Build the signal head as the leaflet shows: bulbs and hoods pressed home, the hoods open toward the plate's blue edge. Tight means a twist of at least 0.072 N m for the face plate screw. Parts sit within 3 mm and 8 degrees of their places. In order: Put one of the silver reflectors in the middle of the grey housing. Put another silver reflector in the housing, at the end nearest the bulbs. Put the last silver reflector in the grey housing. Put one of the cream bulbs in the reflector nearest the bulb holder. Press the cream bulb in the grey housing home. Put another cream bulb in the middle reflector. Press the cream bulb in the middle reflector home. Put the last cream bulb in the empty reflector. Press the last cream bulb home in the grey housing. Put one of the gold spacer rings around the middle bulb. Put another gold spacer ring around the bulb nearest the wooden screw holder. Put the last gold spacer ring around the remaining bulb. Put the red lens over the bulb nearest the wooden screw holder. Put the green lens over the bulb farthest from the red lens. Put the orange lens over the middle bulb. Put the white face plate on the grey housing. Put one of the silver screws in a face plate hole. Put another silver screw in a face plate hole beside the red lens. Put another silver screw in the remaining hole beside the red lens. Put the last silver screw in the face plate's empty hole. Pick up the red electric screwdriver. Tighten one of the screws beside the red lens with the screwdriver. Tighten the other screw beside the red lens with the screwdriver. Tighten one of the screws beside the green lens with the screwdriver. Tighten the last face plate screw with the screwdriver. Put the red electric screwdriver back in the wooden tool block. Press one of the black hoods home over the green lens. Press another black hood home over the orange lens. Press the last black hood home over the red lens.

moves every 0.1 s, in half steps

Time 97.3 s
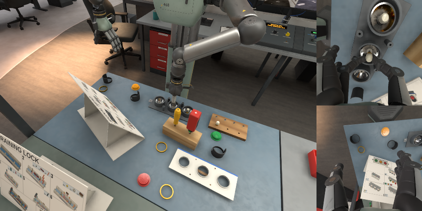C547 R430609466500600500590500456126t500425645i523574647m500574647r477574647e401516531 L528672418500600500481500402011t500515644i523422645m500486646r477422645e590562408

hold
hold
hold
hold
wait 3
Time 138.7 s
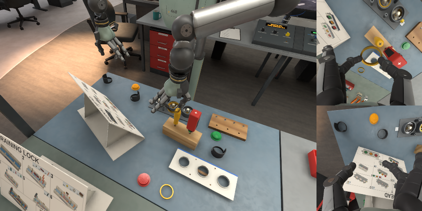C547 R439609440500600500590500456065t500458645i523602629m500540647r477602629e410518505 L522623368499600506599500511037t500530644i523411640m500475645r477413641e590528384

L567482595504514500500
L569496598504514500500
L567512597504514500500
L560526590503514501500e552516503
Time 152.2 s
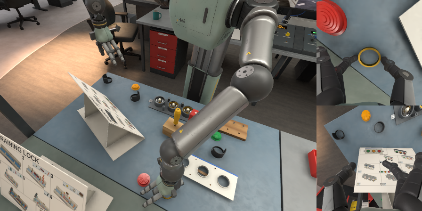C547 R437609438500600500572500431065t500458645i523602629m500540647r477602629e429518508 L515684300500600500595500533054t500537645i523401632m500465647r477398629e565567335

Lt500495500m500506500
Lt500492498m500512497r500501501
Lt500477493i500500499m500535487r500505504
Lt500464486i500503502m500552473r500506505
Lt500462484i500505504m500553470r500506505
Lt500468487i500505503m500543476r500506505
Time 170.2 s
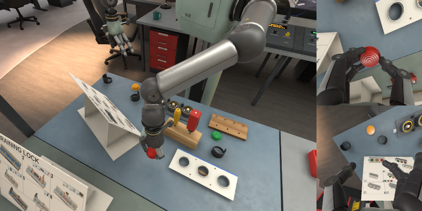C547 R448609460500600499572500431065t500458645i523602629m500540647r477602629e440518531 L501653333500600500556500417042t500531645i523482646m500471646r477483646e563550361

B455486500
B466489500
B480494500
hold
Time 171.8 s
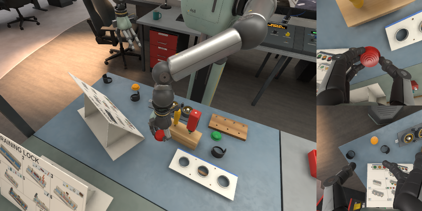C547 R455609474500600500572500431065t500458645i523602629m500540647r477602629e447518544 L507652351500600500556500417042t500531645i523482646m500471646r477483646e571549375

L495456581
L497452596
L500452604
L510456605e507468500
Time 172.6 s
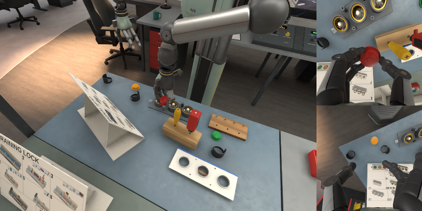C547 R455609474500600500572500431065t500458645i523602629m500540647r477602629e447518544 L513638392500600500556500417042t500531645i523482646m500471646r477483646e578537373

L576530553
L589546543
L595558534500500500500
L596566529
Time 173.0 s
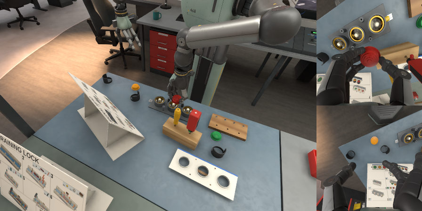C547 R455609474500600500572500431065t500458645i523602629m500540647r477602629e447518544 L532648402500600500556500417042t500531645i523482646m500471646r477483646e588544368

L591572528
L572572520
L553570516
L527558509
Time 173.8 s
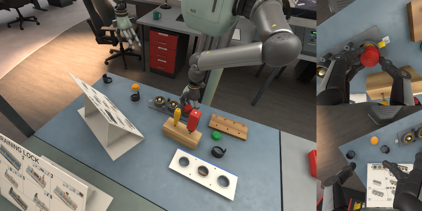C547 R455609474500600500572500431065t500458645i523602629m500540647r477602629e447518544 L549670407500600500556500417042t500531645i523482646m500471646r477483646e596559366

hold
L503498501
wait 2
L500500500
hold
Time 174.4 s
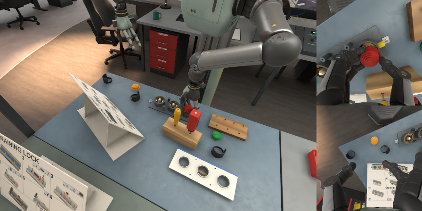C547 R455609474500600500572500431065t500458645i523602629m500540647r477602629e447518544 L549670407500600500556500417042t500531645i523482646m500471646r477483646e596559366

L501498502
hold
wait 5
L504504507504500495500
L506508513508500490500
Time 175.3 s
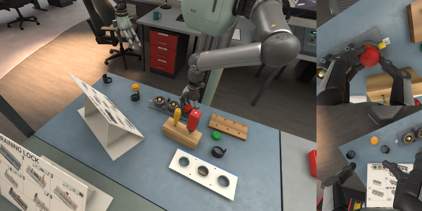C547 R455609474500600500572500431065t500458645i523602629m500540647r477602629e447518544 L549671407502600502556500417042t500531645i523482646m500471646r477483646e595559367

L503510508506500491500
L499510503505500492500
L498506501
L499502498
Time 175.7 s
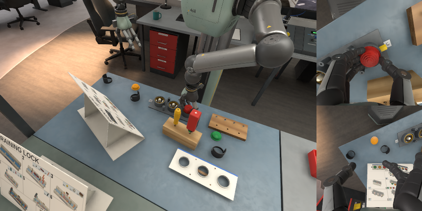C547 R455609474500600500572500431065t500458645i523602629m500540647r477602629e447518544 L549673408508600505556500417042t500531645i523482646m500471646r477483646e592561367

L498502497
L498502497
L500502500496500505500
L504502502493500511500
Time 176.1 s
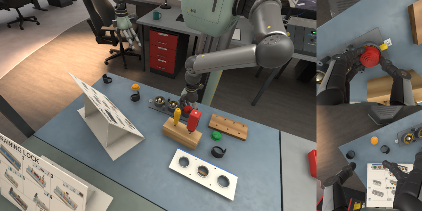C547 R455609474500600500572500431065t500458645i523602629m500540647r477602629e447518544 L548673408505600503556500417042t500531645i523482646m500471646r477483646e593561367

L505502504493500511500
L505502504495500508500
L504502502498500504500
hold
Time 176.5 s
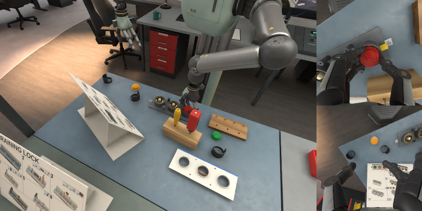C547 R455609474500600500572500431065t500458645i523602629m500540647r477602629e447518544 L549674408500600500556500417042t500531645i523482646m500471646r477483646e595562367

hold
Lt500494499i500504499m500502500r500503499
L503502501t500499500i500501500m500501500r500501500
L503504501t500501500i500499500m500499500r500499500
hold
L503502501t500501500i500498500m500499500r500499500
L503500501t500502500m500498500r500498500
L503490501t500506500i500494500m500495500r500494500
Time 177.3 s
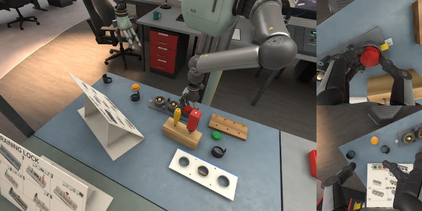C547 R455609474500600500572500431065t500458645i523602629m500540647r477602629e447518544 L549674408500600500556500417045t500532644i523480646m500469646r477481646e595562367

L504478500t500510500i500485500m500492500r500485500
L506462498500498500500t500508500i500483500r500483500e507472496
L512454492500494500500t500504500i500488500m500496500r500487500e516466495
L528458473500484500500t500500501i500495500m500499500r500494500e545472493
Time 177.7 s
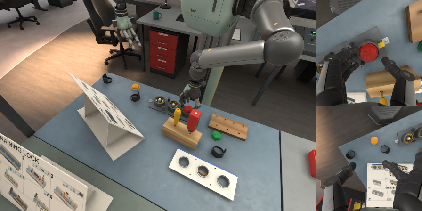C547 R455609474500600500572500431065t500458645i523602629m500540647r477602629e447518544 L550667407500600500558500418061t500541645i523465646m500462646r477466647e598557366

L544470450500476500500t500498500m500502500e575476491
L563480431500464500500t500497500e598480494
L576488418500454500500e617488501
L582496412500448500500e621494511
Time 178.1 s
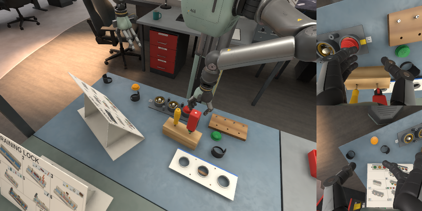C547 R455609474500600500572500431065t500458645i523602629m500540647r477602629e447518544 L562662393500600501577501437057t500539645i523464647m500463646r477464647e619553365

L581500411499446498500e608496517
L578508417499450498500e592502522
L572518423500456500500e574506524
L555530441500466500500
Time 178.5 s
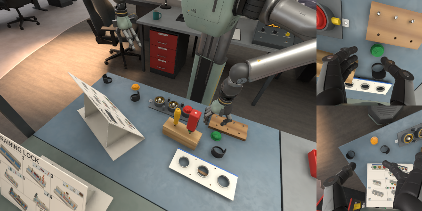C547 R455609474500600500572500431065t500458645i523602629m500540647r477602629e447518544 L579664374500600501595500470057t500538645i523464647m500464646r477464647e641553370

L535538461499478498500
L517540482499488498500
L505536497
L501520502
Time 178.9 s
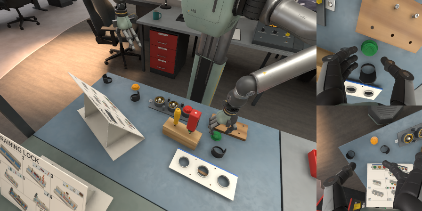C547 R455609473500600500572500431065t500458645i523602629m500540647r477602629e447518544 L584673369501600501598500481056t500538645i523464647m500464646r477464647e643556370

L499504503498500501500
hold
L502498503
hold
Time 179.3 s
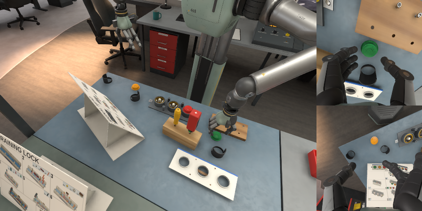C547 R455609474500600500572500431065t500458645i523602629m500540647r477602629e447518544 L584673369500600500598500481056t500538645i523464647m500464646r477464647e643556370

hold
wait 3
L499498503
hold
L499498503
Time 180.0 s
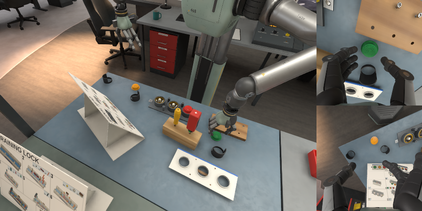C547 R455609473500600500572500431065t500458645i523602629m500540647r477602629e447518544 L584673369500600500598500481056t500538645i523464647m500464646r477464647e643556370

hold
hold
L503518505
L505538508e493528500
L504544507e490530499
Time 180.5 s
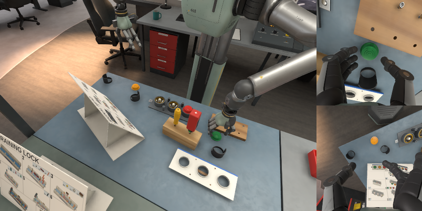C547 R455609474500600500572500431065t500458645i523602629m500540647r477602629e447518544 L584676369500600500598500481056t500538645i523464647m500464646r477464647e642559370

L502538503e483518496
L499522503
hold
hold
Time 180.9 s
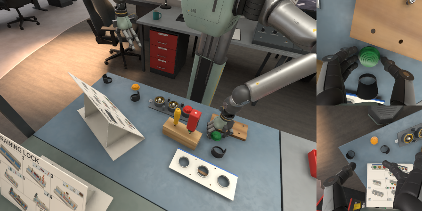C547 R455609473500600500572500431065t500458645i523602629m500540647r477602629e447518544 L584683370500600500598500481056t500538645i523464647m500464646r477464647e640561370

hold
Lt500497500i500503500m500503500r500504500
Lt500495500i500505500m500505500r500505500
Lr500505500
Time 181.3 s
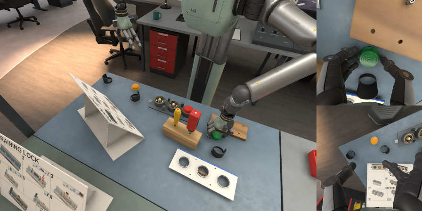C547 R455609474500600500572500431065t500458645i523602629m500540647r477602629e447518544 L585683370500600500598500481054t500537645i523465647m500465646r477465647e640561370

Lt500495500i500505500m500505500r500505500
Lt500495500i500505500m500505500r500505500
Lt500495500i500505500m500505500r500505500
Lt500499500i500505500m500501500r500505500
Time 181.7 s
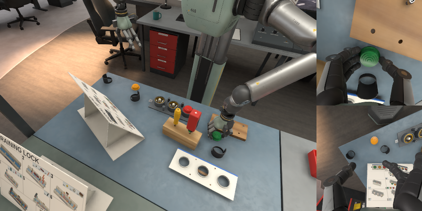C547 R455609473500600500572500431065t500458645i523602629m500540647r477602629e447518544 L584683370500600500598500481044t500532645i523471647m500470647r477472647e640561370

Lt500501500i500505500m500499500r500505500
Li500505500r500505500
Li500505500r500505500
Li500505500r500505500
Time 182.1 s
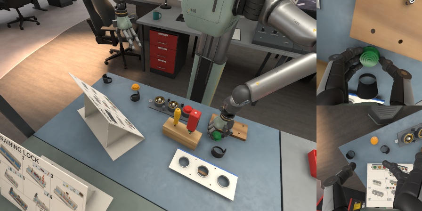C547 R455609473500600500572500431065t500458645i523602629m500540647r477602629e447518544 L584683370500600500598500481046t500533645i523477647m500469647r477478647e640561370

Li500505500r500505500
Li500505500r500505500
Li500505500r500505500
Lt500497500i500501500m500501500r500501500
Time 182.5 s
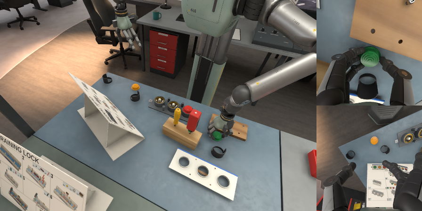C547 R455609473500600500572500431065t500458645i523602629m500540647r477602629e447518544 L584683370500600500598500481047t500534645i523481647m500469647r477482647e640561370

Lt500491499i500502499m500504500r500502499
Lt500486497i500504498m500507499r500504498
Lt500486497i500506498r500506498
Lt500486496i500508497m500507498r500509497
hold
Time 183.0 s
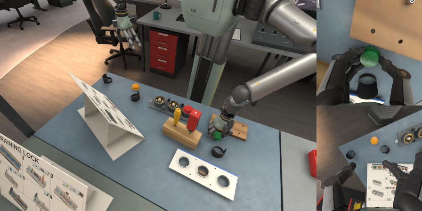C547 R455609473500600500572500431065t500458645i523602629m500540647r477602629e447518544 L584683370500600500598500481042t500531645i523481647m500471647r477482647e640561370

hold
L501480502i500508498m500507499
L499460503
L488444510500504500500
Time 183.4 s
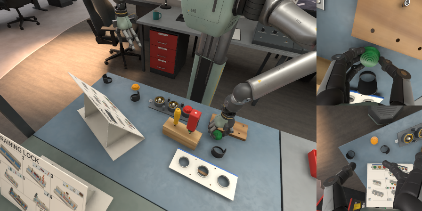C547 R455609473500600500572500431065t500458645i523602629m500540647r477602629e447518544 L584679370500600500598500481042t500531645i523482647m500471646r477482647e642560370

L473436522500508500500
L451440538500510500500
L432450553500512500500
L418462564500514500500e411490476
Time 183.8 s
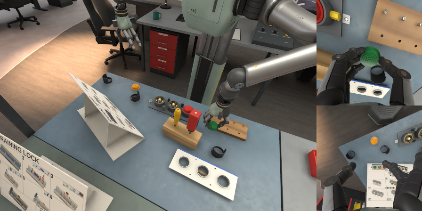C547 R455609474500600500572500431065t500458645i523602629m500540647r477602629e447518544 L574667377500600500596500474042t500531645i523482647m500471647r477482647e637557368

L411474568500518500500
L407480571502520499500
L407486573502518499500
L409490572500518500500e377502500
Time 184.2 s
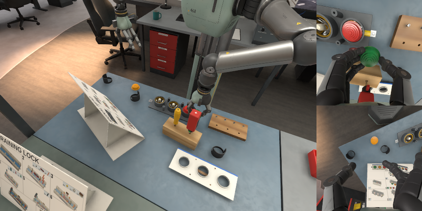C547 R455609473500600500572500431065t500458645i523602629m500540647r477602629e447518544 L554663392500600500592500461042t500531645i523482647m500471647r477482647e612556365

L409490572500520500500e378502509
L410490571501520502500e382504520
L409492572501518502500e385504528
L409492570500518500500
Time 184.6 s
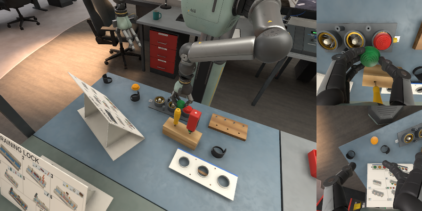C547 R455609474500600500572500431065t500458645i523602629m500540647r477602629e447518544 L533661408500600500585500448042t500531645i523482647m500471647r477482647e586557369

L407494571500518500500
L414502569501516502500
L420510565501514502500
L438522549501510502500e432514546
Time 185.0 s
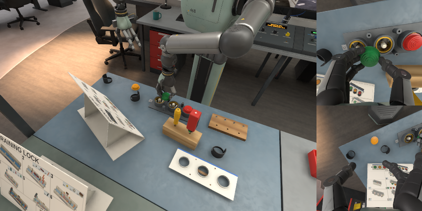C547 R455609474500600500572500431065t500458645i523602629m500540647r477602629e447518544 L514662423501600501578500437042t500531645i523482647m500471647r477482647e564560380

L458532534499508503500e451518538
L479534516
L496532505
L503520501
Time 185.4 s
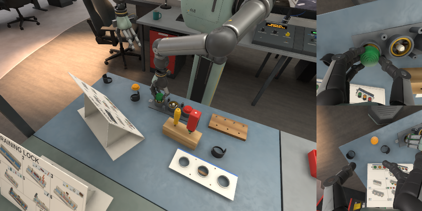C547 R455609474500600500572500431065t500458645i523602629m500540647r477602629e447518544 L507668428500600500576500435042t500531645i523482647m500471647r477482647e557564386

L504506500
L503500498500500500500
L503498501
L503498501
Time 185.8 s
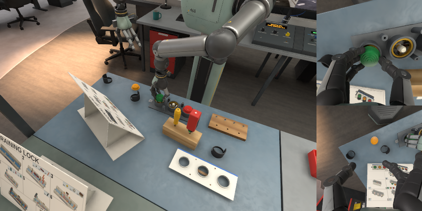C547 R455609474500600500572500431065t500458645i523602629m500540647r477602629e447518544 L507670428500600500576500435042t500531645i523482647m500471647r477482647e557565386

hold
hold
hold
hold
L503502498504500495500
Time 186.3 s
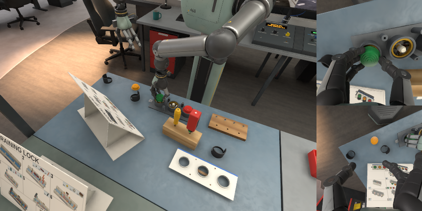C547 R455609474500600500572500431065t500458645i523602629m500540647r477602629e447518544 L507670428500600501576500435042t500531645i523482647m500471647r477482647e557565386

L503508498509500492500
L502510499510500494500
L502510499508500495500
L501506497
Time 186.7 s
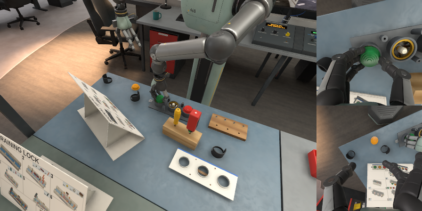C547 R455609474500600500572500431065t500458645i523602629m500540647r477602629e447518544 L507673427506600507576500435042t500531645i523482647m500471647r477482647e557566386

L501502497
L501502497
L501502497498500501500
L502502499495500503500
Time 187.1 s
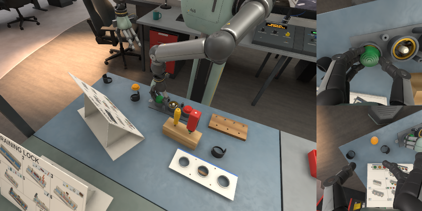C547 R455609474500600500572500431065t500458645i523602629m500540647r477602629e447518544 L507673427505600506576500435042t500531645i523482647m500471647r477482647e557567387

L506502501491500508500
L506502501491500508500
L506502501493500507500
hold
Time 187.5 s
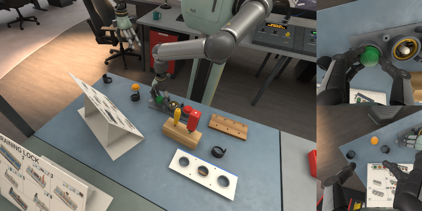C547 R455609474500600500572500431065t500458645i523602629m500540647r477602629e447518544 L507674427500600500576500434042t500530645i523482647m500471647r477482647e557567386

L503500501
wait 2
Rt500499500i500499501m500502500r500499501
Rt500491502i500493506m500510502r500493506
Rt500481503i500482512m500522502r500482512
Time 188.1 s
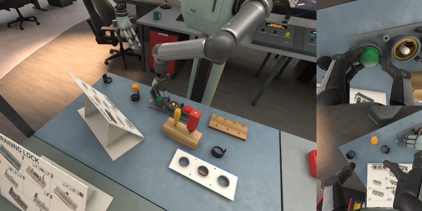C547 R455609474500600500572500431069t500456645i523601631m500543647r477601631e447518544 L507674427500600500576500434042t500531645i523482647m500471647r477483647e557567386

Rt500472501i500476515m500525501r500476515
Rt500475498i500478512m500524498r500478512
hold
Rt500490498m500508498
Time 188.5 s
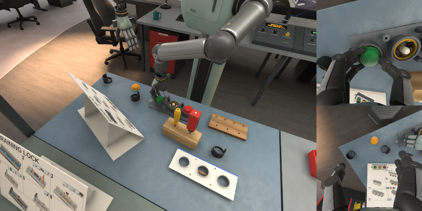C547 R455609474500600500572500431126t500428646i523575646m500572647r477575646e447518544 L507674427500600500576500434042t500531645i523482647m500471647r477483647e557567386

Rt500495499
hold
R504508500t500504499i500496500m500497500r500496500 Lt500493499i500504499m500504499r500504499
R508524497t500507500i500492500m500493500r500492500 L503502501t500499500i500501500m500501500r500501500
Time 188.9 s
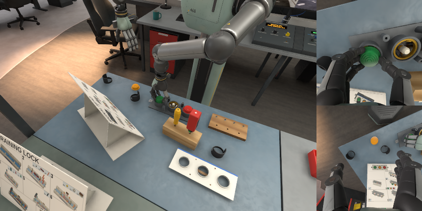C547 R455611474500600500572500431126t500427645i523572647m500572647r477572647e447518544 L507674427500600500576500434042t500531645i523481647m500471647r477482647e557567386

R511546495t500510500i500490500m500490500r500490500 Lt500501500i500499500m500499500r500499500
R515568493500498500500t500510500i500490500m500489500r500490500 L504504500m500499500
R517588489t500509500i500490500m500489500r500490500 L504502500t500501500i500498500m500498500r500499500
R519600488500498500500t500507500i500489500m500489500r500489500e485540455 Li500498500r500498500
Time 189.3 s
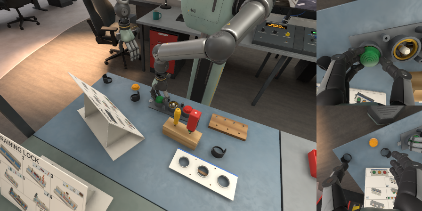C547 R457628472500600500573500431102t500438646i523559647m500558647r477559647e444525538 L507674427500600500576500434046t500533645i523480647m500469647r477481646e557567386

R520608490500496500500t500506499i500489500m500489500r500489500e484558456 L503494501t500505500i500494500m500494500r500494500
R520610490498496501500t500506499i500488500m500489500r500488500e482578464 L503484501t500509500i500485500m500490500r500485500
R520610490t500507499i500488500m500489500r500488500e486590466 L503468498i500482500m500492500r500482500
R520608490498496501500t500508500i500488500m500489500r500488500e493584462 L507452496t500505500i500488500m500497500r500487500
